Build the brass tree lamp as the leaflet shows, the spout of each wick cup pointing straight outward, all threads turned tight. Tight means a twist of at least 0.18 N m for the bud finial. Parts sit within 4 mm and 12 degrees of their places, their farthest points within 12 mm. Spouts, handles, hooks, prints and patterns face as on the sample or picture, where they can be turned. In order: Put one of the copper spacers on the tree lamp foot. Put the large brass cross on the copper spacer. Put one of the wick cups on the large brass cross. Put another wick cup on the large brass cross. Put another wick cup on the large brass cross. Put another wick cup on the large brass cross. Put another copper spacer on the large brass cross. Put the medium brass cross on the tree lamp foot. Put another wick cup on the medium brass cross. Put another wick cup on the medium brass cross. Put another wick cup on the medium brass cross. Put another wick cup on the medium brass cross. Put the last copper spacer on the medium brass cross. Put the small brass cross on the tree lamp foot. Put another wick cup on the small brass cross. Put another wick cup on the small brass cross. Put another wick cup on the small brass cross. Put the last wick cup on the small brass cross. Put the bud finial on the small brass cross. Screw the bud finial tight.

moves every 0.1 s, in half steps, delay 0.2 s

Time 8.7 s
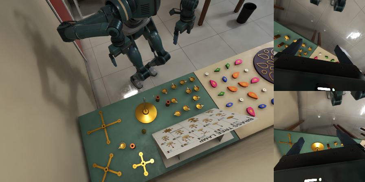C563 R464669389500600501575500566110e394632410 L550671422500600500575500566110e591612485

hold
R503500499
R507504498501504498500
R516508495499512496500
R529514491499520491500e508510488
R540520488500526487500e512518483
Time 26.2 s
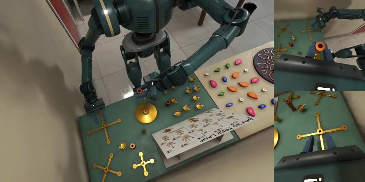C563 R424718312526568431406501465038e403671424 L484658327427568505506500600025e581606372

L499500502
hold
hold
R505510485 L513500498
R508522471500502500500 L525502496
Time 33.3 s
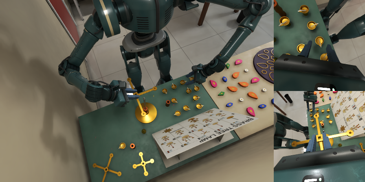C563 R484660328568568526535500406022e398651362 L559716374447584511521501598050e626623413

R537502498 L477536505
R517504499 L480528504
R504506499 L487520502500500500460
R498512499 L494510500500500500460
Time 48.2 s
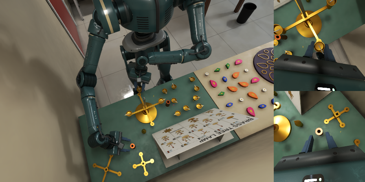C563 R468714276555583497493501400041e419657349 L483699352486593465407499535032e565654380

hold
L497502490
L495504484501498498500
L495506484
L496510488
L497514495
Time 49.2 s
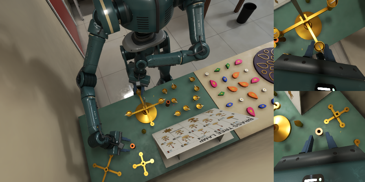C563 R467714276555583497493501400041e419657349 L481703349487593465406500535032e563654380

L500512500
hold
hold
hold
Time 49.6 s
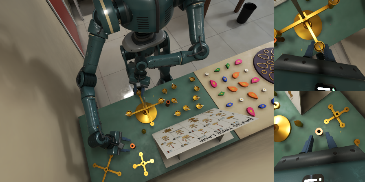C563 R467714276555583497493501400041e419657349 L481705349487593465406500535032e563655381

L500500500500500500512
hold
hold
hold
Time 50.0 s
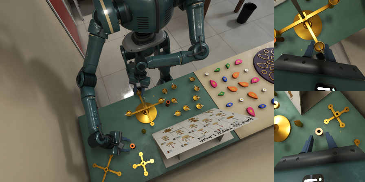C563 R468714276555583497493501400041e419657349 L481705349487593465406500535043e563655381

L503488503
L508466509
L523452506500492500506
L549454493500480500500
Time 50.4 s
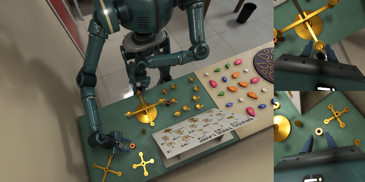C563 R468714276555583497493501400041e419657349 L482702350487593465406500535044e564654380

L572468476503470499500
L586482464504464499500
L594490460504462499500
L596492459503460499500
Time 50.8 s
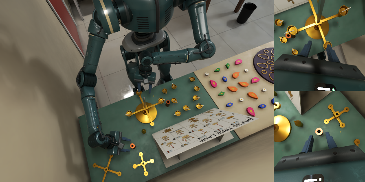C563 R468714276555583497493501400041e419657349 L495695346494593465401499517050e572652380

L596494461503460499500
L594498464504460499500
L596504471504460501500
L596510478502460501500
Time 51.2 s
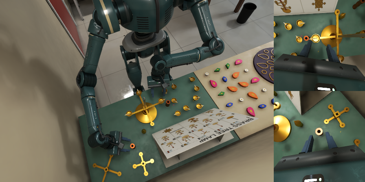C563 R468714276555583497493501400041e419657349 L515694337504594467401500488050e583651383

L596518484502458501500
L596522490504460501500
L596526497504460501500
L597530501504460501500
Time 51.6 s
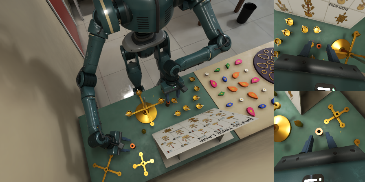C563 R467714276555583497493501400041e419657349 L535697334512595471409499460050e592652389

L596534503502460501500
L598536504502460501500
L594536504502462501500
L585536504504464501500
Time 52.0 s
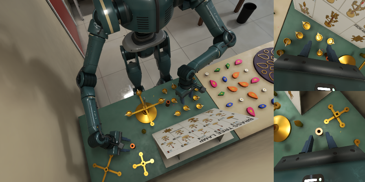C563 R467714276555583497493501400041e419657349 L555704334518596478424499435050e601654397

L565536501502472501500
L543536498500484500500
L522530497500494500500
L510520497500498500500
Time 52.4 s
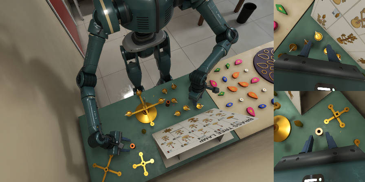C563 R468714276555583497493501400041e419657349 L569711334521596483438500421050e604655402

L503514499
L500508500
L500504500
hold
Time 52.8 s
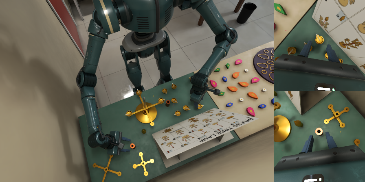C563 R468714276555583497493501400041e419657349 L570715334521596484439500421050e604656403

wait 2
L503514497
L506528494500502500500
L508536494
L509532492
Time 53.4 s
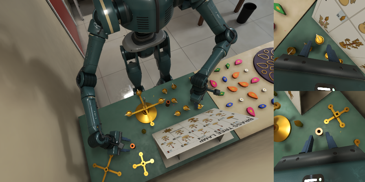C563 R467714276555583497493501400041e419657349 L571717333521596483439500421050e604657403

L508530494
L508526494
L506522496
L503516497
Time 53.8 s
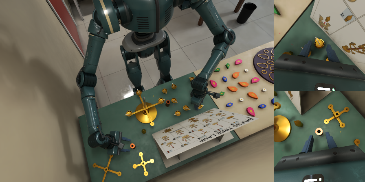C563 R468714276555583497493501400041e419657349 L573723332521596483438500421050e602658403

hold
hold
hold
L503500499500500500460
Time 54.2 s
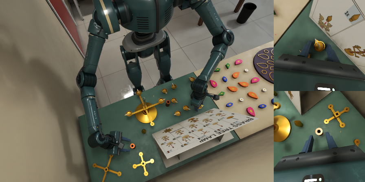C563 R468714276555583497493501400041e419657349 L573726331521596483438500421050e602659403

L503500499500500500460
L500500500500500500460
L500500500500500500460
hold
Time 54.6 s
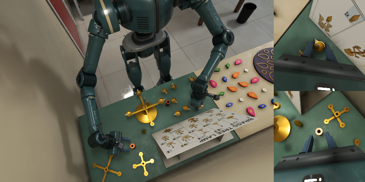C563 R468714276555583497493501400041e419657349 L573726331521596483438500421033e602659403

hold
L496488499500502500500
L491466495500506500500
L475448481500514500500
L455446466500526500500
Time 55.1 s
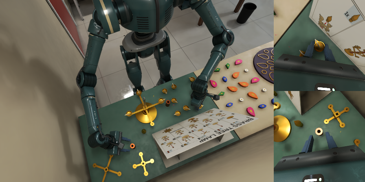C563 R468714276555583497493501400041e419657349 L573725331521596483437500422032e602658403

L436448453500536500500
L432452452500540500500
L431454449500540500500
L433456450499540502500
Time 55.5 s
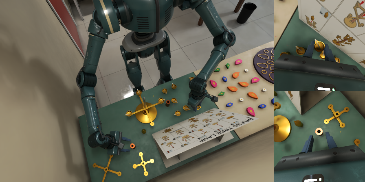C563 R468714276555583497493501400041e419657349 L563714324517596479423500436032e598654394

L430456451499540502500
L428460457500540500500
L422464461498540499500
L420470467498538499500
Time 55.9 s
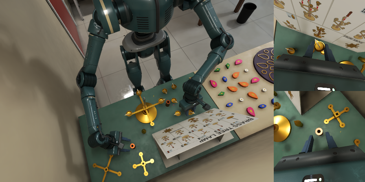C563 R468714276555583497493501400041e419657349 L549704314510596475408499461032e589648385

L419476472500538500500
L413482475500540500500
L409488482499540502500
L408492486500540500500
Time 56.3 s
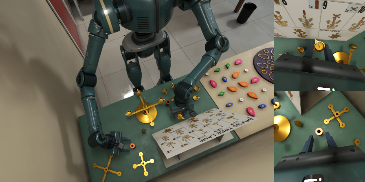C563 R468714276555583497493501400041e419657349 L532699307503596473401500488032e579644378

L407494487500540500500
L409494488500538500500
L418496491499532502500
L437498493497526501500
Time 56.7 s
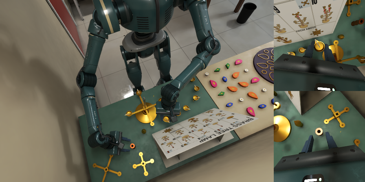C563 R468714276555583497493501400041e419657349 L513697304495596473401500517032e565641374

L456502493498520499500
L470506494500512500500
L482508496500506500500
L492510497
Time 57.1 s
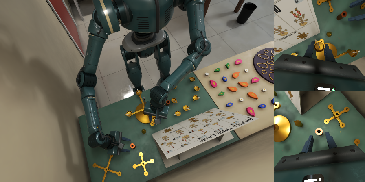C563 R468714276555583497493501400041e419657349 L501697303491596474406500534032e556640372

L499508497
hold
L500502500
hold
